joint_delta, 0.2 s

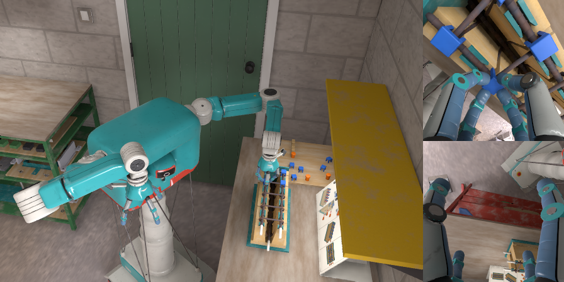R joints 113 83 -69 119 -52 103 157, 322 -266 369, 0 1 -100, 0 100 1, 126, tips 0 -73 123, 72 0 123, 0 72 123, -72 0 123. L joints 70 76 -60 119 -86 90 95, 408 305 151, 1 0 -100, 80 60 1, 17, tips 0 15 122, 15 0 123, 0 -15 123, -15 0 123. Torso joints 392. Base. Camera 1027 -716 1287, -53 58 -62, 73 69 1

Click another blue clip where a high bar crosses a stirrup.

Rr500500500 L500500500500500500500485t500488493i482500489m500519489r518500489 B500500500
